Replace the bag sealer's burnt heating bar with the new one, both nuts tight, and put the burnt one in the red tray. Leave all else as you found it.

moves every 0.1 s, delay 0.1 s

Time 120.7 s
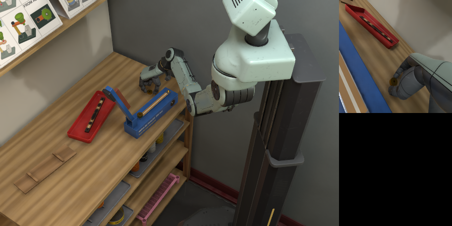C547 R471883646500600500403500523014t520532649i520579650m508552589r487548579e526822561

Rt500501500i500499500
Rt500503499i500496499
Rt501507498i501492498m500500497r500500497
Rt500509498i501490497m501500496r500500496
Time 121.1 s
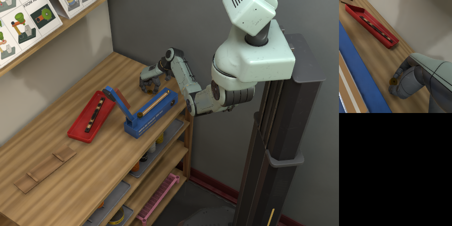C547 R471883646500600500403500523011t520534648i521577650m507552589r487548579e526822561

hold
Rt501509498i501491498m500500496r500500497
Rm500500496r500500497
Rm500500496r500500497
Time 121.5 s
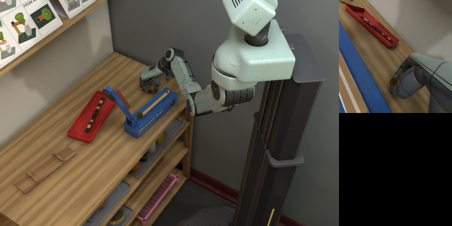C547 R471883646500600500403500523010t519535648i521575650m508552584r487549574e526822561

Rm500500496r500501497
R500498500
R500491500m500500496r500501497
R500481500
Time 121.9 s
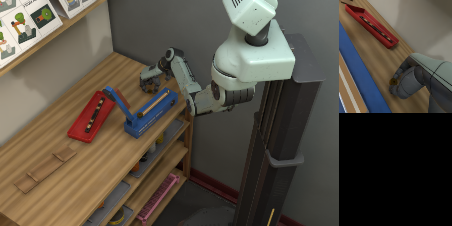C547 R471882646500600500403500523010t519535648i521575650m508552579r486549571e526822561

R500470499m500501498r500501497
R501463499
R506460496
R513461491
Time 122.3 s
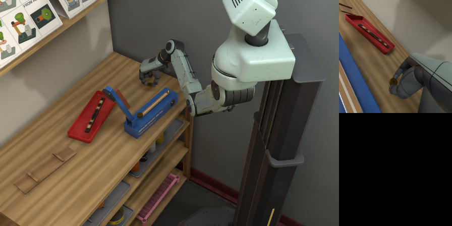C547 R471868645500600501403500523011t519535648i521575650m508553576r486551568e526822561

R525474484
R534489478
R535497477
R532500479
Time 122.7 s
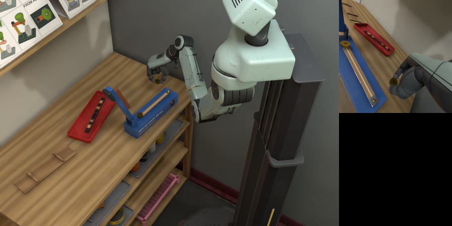C547 R483859637500600501403499523011t519535648i521575650m508553576r486551568e531826556

R526502483
R520503487
R513506492
R506508495
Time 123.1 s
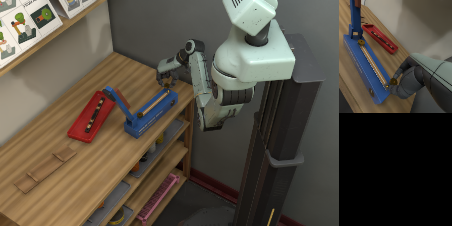C547 R493859630500600501403499523011t519535648i521575650m508553576r486551568e536831549

R502505498
hold
hold
hold
hold
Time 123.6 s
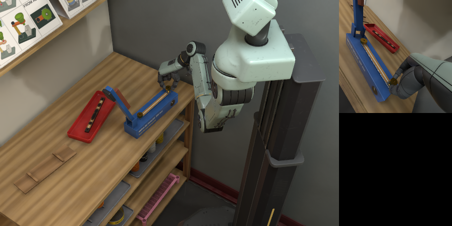C547 R494861630500600500403500523011t519535648i521575650m508553576r486551568e537832547

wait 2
R501500500
R501501500
R500502500
hold
R500502500
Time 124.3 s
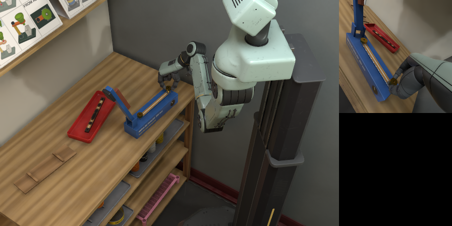C547 R494862630500600500403500523011t519535648i521575650m508553576r486551568e537832547

R500502500
R500502500
R500502500
R500502500
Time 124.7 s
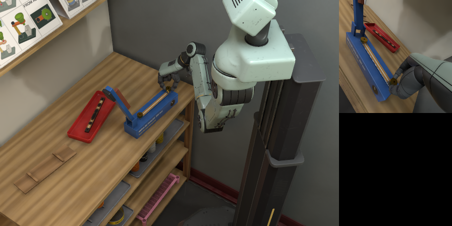C547 R494863630500600500403500523011t519535648i521575650m508553576r486551568e537832547

hold
hold
hold
R500501499
R500503499
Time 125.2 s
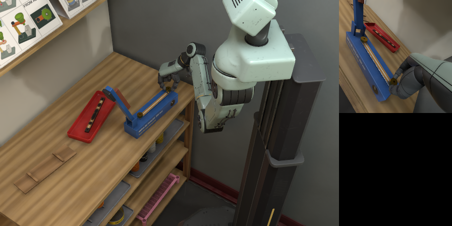C547 R494863630500600500403500523011t519535648i521575650m508553576r486551568e537832547

hold
R500501500500502500500
R500501500500512500500
R500500500500523500500
